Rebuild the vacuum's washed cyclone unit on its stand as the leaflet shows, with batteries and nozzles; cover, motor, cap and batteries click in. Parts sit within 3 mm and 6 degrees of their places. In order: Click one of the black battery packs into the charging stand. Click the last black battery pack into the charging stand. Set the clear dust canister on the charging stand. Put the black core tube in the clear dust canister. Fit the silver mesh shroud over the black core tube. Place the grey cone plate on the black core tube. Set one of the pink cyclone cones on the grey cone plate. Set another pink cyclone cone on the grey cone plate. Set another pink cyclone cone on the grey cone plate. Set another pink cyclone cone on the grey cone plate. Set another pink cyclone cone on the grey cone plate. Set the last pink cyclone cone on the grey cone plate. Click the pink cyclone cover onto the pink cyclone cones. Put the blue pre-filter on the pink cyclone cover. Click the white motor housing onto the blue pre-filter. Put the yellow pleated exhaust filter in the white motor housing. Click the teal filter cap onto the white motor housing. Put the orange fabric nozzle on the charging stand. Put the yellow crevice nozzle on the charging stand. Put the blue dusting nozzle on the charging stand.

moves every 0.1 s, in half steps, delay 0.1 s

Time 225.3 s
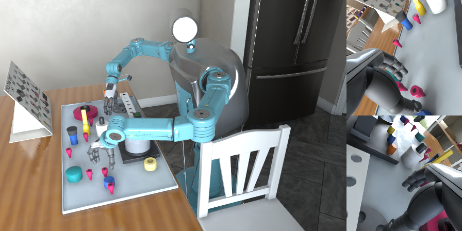C529 R419690610499600495479495402082t515498625i522595625m504595626e448632702 L433679482500600500585500447060t515491625i521415625m504415626e523628467

R500518500
R500510500
R500506500
R493500498
R484500498
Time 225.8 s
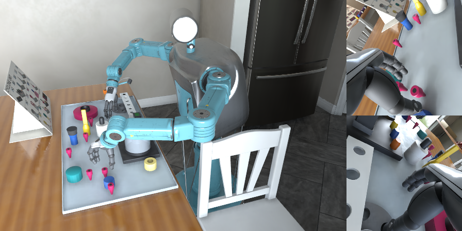C529 R419694610499600495479495402082t515498625i522595625m504595626e447632701 L433679482500600500585500447060t515491625i521415625m504415626e523628467

R473500496
R464500495
R454500492t499501500
R450500492
R450500493
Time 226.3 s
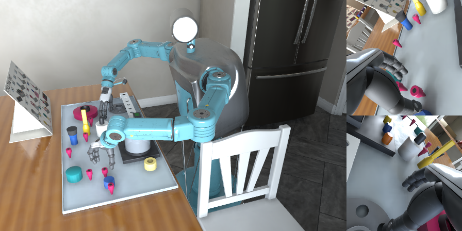C529 R411694608499600495479495402082t516498625i522595625m504595626e445633698 L434679482500600500585500447060t515491625i521415625m504415626e523628467

R457502495
R468502495t498501500
R480498497
R490490497t498501499
R497478499t498501499
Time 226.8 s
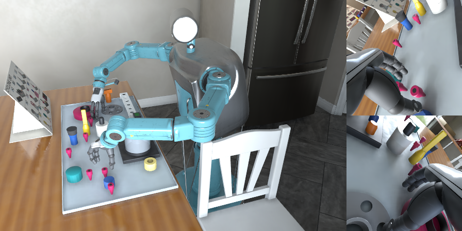C529 R401693607499600495479495402081t515499625i522595625m504595626e441634693 L433679482500600500585500447060t515491625i521415625m504415626e523628467

R504464505t500500499
R509458513501502502500t501499500
R529470536504510500500
R546488557506518498500
R550498564506520498500
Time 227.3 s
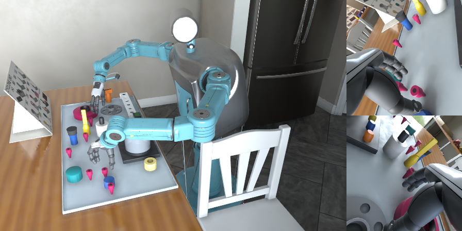C529 R404686610498600496476496403081t515499624i522595625m504595626e444631697 L433679482500600500585500447060t515491625i521415625m504415626e523628467

R546504557505518496500
R536506544503512497500
R527504530502508499500
R515502516
hold
